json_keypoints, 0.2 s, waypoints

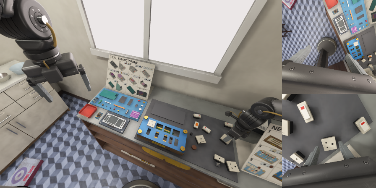R 444 -507 865, 0 0 -100, 63 -77 0, 61. L 380 259 1267, 0 0 -100, 48 -88 0, 110. Base. Camera 130 5 1536, 69 4 -72, 6 -100 0
{"right": {"points": [444.4, -506.5, 984.8, 418.1, -475.8, 864.8, 469.5, -538.2, 864.8]}, "left": {"points": [380.5, 259.4, 1386.6, 411.3, 202.1, 1266.6, 349.2, 316.3, 1266.6]}, "base": [0.0, 0.0, 0.000]}

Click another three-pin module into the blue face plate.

{"right": {"points": [444.0, -506.9, 981.7, 417.8, -476.3, 861.6, 469.2, -538.7, 861.7]}, "left": {"points": [380.4, 259.1, 1386.8, 411.1, 201.9, 1266.8, 349.0, 316.1, 1266.8]}}
